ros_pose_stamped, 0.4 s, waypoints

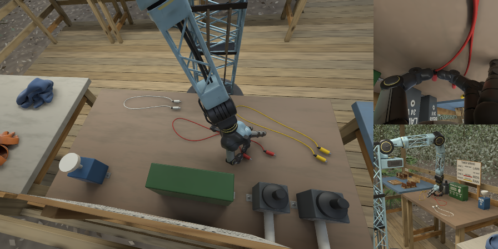R 710 150 11, 18 38 -91, -86 51 5, 7, tips 0 -17 159, 30 121 160, 0 12 160, -30 118 163. Camera 967 37 698, -48 -17 -86, -13 98 -13
pose: {position: {x: 0.7102, y: 0.1501, z: 0.0106}, orientation: {x: -0.476, y: 0.852, z: 0.127, w: 0.175}}
gripper: {position: 0.0067}
thumb: {thumb_x: 0.0000, thumb_y: -0.0175, thumb_z: 0.1590}
index: {index_x: 0.0303, index_y: 0.1208, index_z: 0.1603}
middle: {middle_x: 0.0000, middle_y: 0.0125, middle_z: 0.1601}
ring: {ring_x: -0.0303, ring_y: 0.1179, ring_z: 0.1630}

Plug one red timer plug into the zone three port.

pose: {position: {x: 0.7078, y: 0.1447, z: 0.0396}, orientation: {x: -0.476, y: 0.852, z: 0.125, w: 0.176}}
gripper: {position: 0.0000}
thumb: {thumb_x: 0.0000, thumb_y: 0.0006, thumb_z: 0.1473}
index: {index_x: 0.0303, index_y: 0.1073, index_z: 0.1693}
middle: {middle_x: 0.0000, middle_y: -0.0139, middle_z: 0.1423}
ring: {ring_x: -0.0303, ring_y: 0.1036, ring_z: 0.1725}
